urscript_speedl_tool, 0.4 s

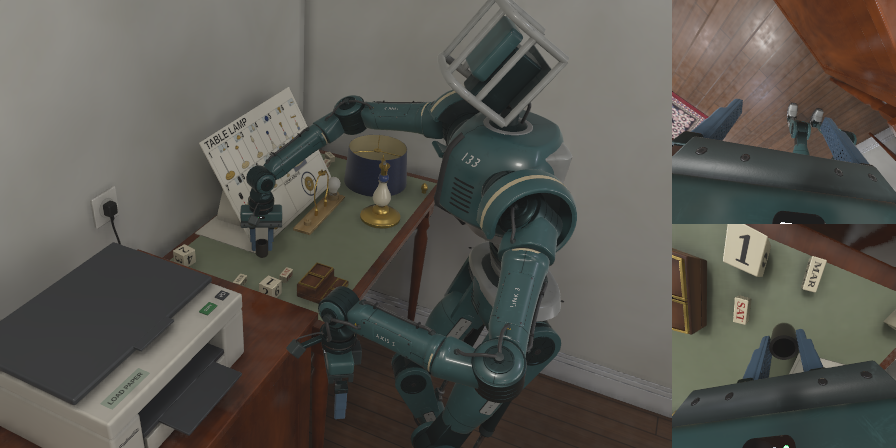R -165 1078 1578, -1 100 1, -100 -1 -9, 34. L 37 1005 974, 0 100 -1, -13 1 99, 110. Base. Camera 1885, 2 54 84, 100 -4 0

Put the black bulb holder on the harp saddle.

speedl(in_tool([-0.109, -0.204, -0.150, 0.00, 0.01, -0.14]), a=5) # right
rq_move(187) # right
speedl(in_tool([0.000, 0.000, 0.000, 0.00, 0.00, 0.00]), a=5) # left
rq_move(0) # left
set_base([0.000, 0.000, 0.000])
